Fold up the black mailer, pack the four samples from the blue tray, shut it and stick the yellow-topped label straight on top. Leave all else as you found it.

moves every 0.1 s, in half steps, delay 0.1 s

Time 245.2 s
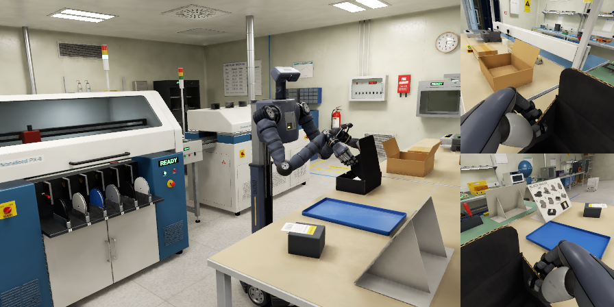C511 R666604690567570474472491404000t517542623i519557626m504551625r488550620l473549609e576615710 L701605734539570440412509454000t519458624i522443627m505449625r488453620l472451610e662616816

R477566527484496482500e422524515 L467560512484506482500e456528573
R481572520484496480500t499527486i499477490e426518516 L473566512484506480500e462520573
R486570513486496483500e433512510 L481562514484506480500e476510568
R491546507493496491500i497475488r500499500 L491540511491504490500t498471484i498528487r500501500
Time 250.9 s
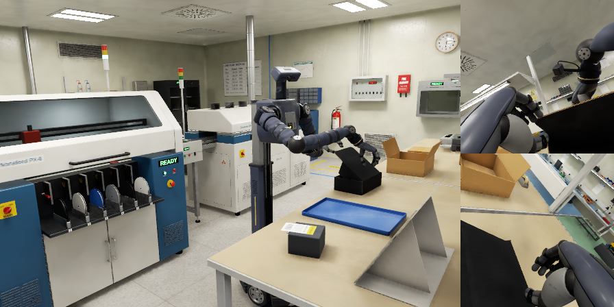C511 R693612702507600505600493493028t515524625i521568625m504568625r487568622l473570610e588577680 L662597747569539439458590510026t515474624i521433625m504433625r487432622l472431610e656619849

R554546449517492507500t500501500 L449484435514510478500
R534528471510496502500 L469488461507506488500
hold
R499500502 L497500501500502500500
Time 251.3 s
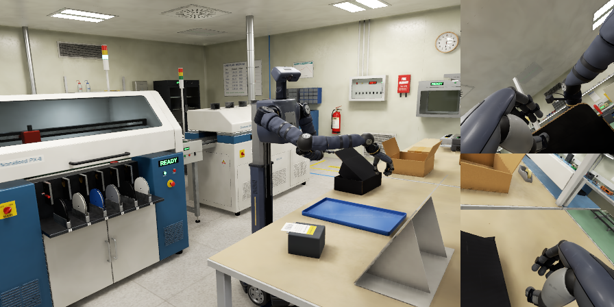C511 R704621691500598518600500498027t515526624i521568625m504568625r487568622l473570610e601575688 L652594734571534438474594522026t515474624i521433625m504433625r487432622l472431610e653622836

L499500502
hold
hold
L503500499
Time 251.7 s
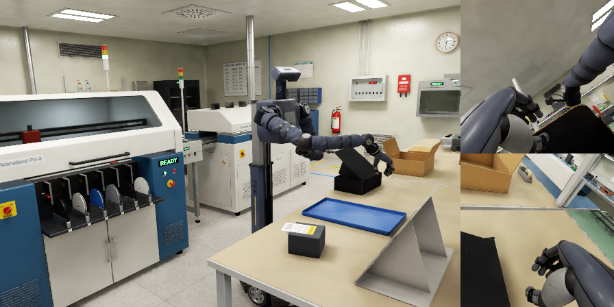C511 R704621692501599517600500498026t515526624i521568625m504568625r487568622l473570610e600576688 L651594734571534438474594522026t515474624i521433625m504433625r487432622l472431610e653622836

R500500500
L500500500
hold
hold
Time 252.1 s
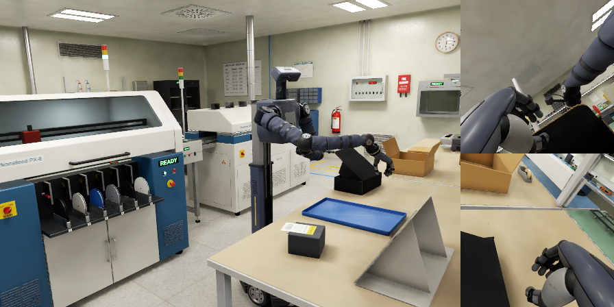C511 R704621691501599517600500497026t515526624i521568625m504568625r487568622l473570610e600576688 L652594734570534438474594522026t515474624i521433625m504433625r487432622l472431610e654622836

R486524498500506500500 L525492482508508508500
R470546498500512500500 L547488466514514513500
R471550503500510500500 L549502462509510510500
R480538507500506500500 L538522466503504503500e525488491
